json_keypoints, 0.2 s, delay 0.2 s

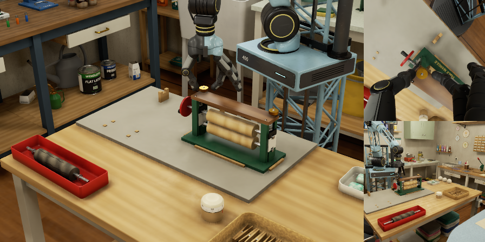R 510 152 199, 0 0 -100, -82 57 0, 38, tips 0 -33 176, 30 107 169, 0 28 177, -30 108 170. Base. Camera 1443 1498 936, -47 -75 -47, -84 54 -2
{"arm": {"points": [509.7, 151.6, 318.8, 533.8, 135.2, 198.8, 485.7, 168.3, 198.8], "thumb": [0.0, -33.5, 175.8], "index": [30.3, 107.5, 169.2], "middle": [0.0, 28.1, 177.4], "ring": [-30.3, 108.0, 169.7]}, "base": [0.0, 0.0, 0.000]}

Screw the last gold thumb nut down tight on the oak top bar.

{"arm": {"points": [514.2, 148.6, 316.6, 537.4, 132.3, 196.5, 490.4, 165.0, 196.7], "thumb": [0.0, -31.6, 176.1], "index": [30.3, 119.7, 161.4], "middle": [0.0, 29.1, 178.4], "ring": [-30.3, 120.5, 160.4]}}
